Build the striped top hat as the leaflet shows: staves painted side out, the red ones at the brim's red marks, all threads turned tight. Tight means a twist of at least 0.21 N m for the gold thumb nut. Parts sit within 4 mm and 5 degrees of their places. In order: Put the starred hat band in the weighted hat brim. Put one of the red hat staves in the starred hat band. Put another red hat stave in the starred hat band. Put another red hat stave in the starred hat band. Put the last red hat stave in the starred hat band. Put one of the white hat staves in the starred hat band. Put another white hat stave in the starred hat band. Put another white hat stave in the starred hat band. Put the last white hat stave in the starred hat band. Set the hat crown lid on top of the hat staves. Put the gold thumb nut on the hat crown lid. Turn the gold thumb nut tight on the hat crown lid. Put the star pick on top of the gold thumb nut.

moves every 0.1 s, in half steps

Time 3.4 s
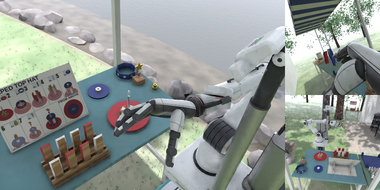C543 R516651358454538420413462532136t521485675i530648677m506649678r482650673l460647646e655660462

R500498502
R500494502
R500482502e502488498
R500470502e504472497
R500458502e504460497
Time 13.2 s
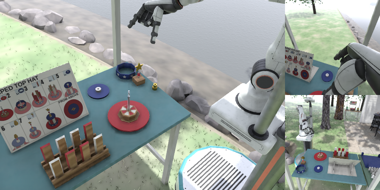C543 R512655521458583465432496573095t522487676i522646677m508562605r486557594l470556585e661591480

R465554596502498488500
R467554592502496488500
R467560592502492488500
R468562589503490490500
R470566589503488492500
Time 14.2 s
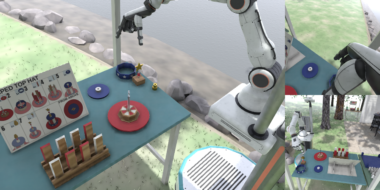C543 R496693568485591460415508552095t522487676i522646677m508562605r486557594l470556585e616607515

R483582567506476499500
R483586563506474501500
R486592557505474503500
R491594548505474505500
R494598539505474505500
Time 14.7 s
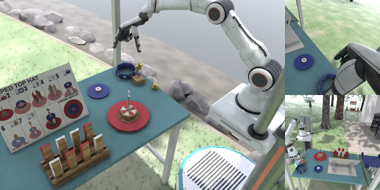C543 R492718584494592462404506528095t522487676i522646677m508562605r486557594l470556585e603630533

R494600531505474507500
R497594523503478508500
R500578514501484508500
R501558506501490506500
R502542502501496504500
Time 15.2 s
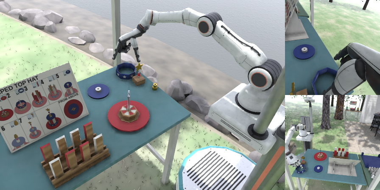C543 R491740588496593462401501512095t522487676i522646677m508562605r486557594l470556585e597651543

R502522500
hold
hold
hold
hold
R504496497
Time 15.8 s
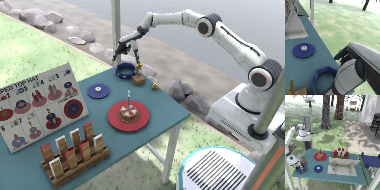C543 R491742589495593463401500512095t522487676i522646677m508562605r486557594l470556585e597653543

R504492497
R504492497
hold
hold
hold
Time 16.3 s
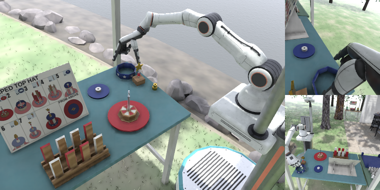C543 R491742588495593463401500512095t522487676i522646677m508562605r486557594l470556585e597652543

R500516500
R498538500500498500500
R498548500
R496542503502498500500
R500534502
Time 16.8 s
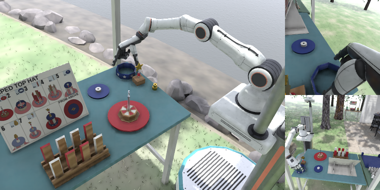C543 R490752589497593463401501510095t522487676i522646677m508562605r486557594l470556585e596660544

R502528500500500500500
R502522500
R502520500
R502518498
R502512500
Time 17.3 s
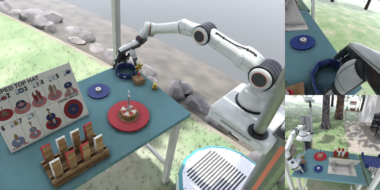C543 R490759589497593462401501510096t522487676i522646677m508562605r486557594l470556585e595665545

hold
R504500499
Ri500498501
Ri500493501
Ri500488501
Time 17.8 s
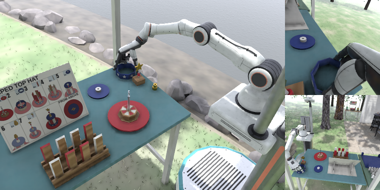C543 R490760589497593463401501511093t522486676i522640679m508562605r486557594l470556585e595666545

Rt500504501i499500500
Rt500511503i500501500m500500497r500501498l500500498
Rt500511503i500501500m500500496r500500496l501500496
Rt500510502i500492502m501500495r500500496
Ri500490502m501500495r500500496l501501496
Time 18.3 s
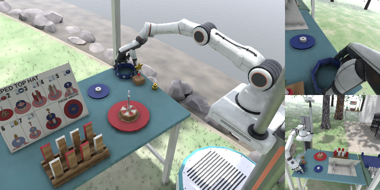C543 R490760589497593463401501511088t522492678i521641678m509562601r486557590l470556581e595666545

Rt499509502i500489503m500500496r500501496l500501497
Rt499509502i500488503m500500496l500501497
Rt500512502i500488503m500501496r499501497l500501497
Rt500514502i500487503r499501497l500501497
Rt501515503i500486503m500501497r499501497
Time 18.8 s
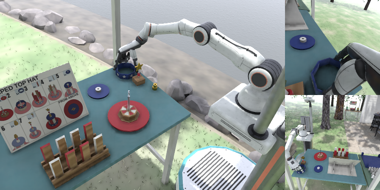C543 R490760589496593463401500511088t521492677i521640679m509563595r486558584l469558576e595666545

hold
Rt501516503i500484503m500501497r500502498l500501498
Rt501518503i500483503r500502498
Rt501519503i500482503m500501497r500502497l500501498
hold
R502492498
R499474496500502500500
R495448491
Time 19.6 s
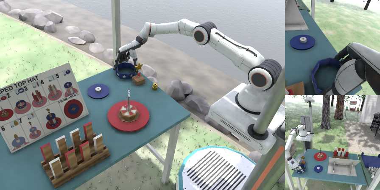C543 R490759589496593463401500511088t522492677i521638679m509564590r486560580l469559573e595664545

R483422478498504498500
R472410462498504498500
R464408445
R462410433
R463414424500496500500
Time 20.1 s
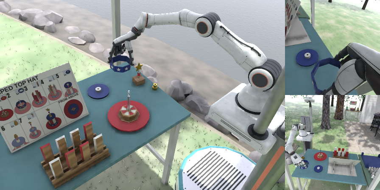C543 R482736577496592462401501514088t522492677i521638679m509564590r486560580l469559573e594648537

R468416418500494500500
R479422408500490500500
R488428403500486500500
R500436399500482500500
R509444396500480500500
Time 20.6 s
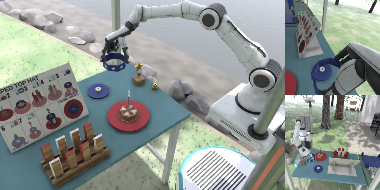C543 R476717551499593463400500503088t522492677i521638679m509564590r486560580l469559573e594631524

R519452394500478500500
R527458393500474500500
R535466394498472498500
R539472393498472498500
R541480393498470498500
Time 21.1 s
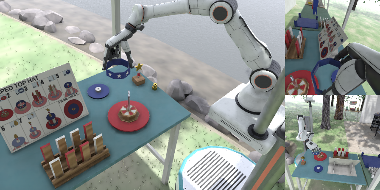C543 R484707522507593465402500480088t522492677i521638679m509564590r486560580l469559573e600617511

R545488393496470499500
R547496394496470499500
R545502403498470498500
R538504424500476498500
R527504448500482498500
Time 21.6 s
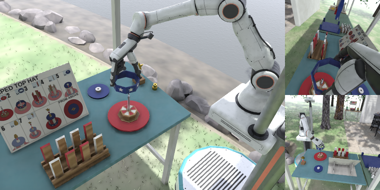C543 R496707495516593468410500456088t522492677i521638679m509564590r486560580l469559573e604610502

R516502473
hold
hold
R502496502498498500500
R502496500
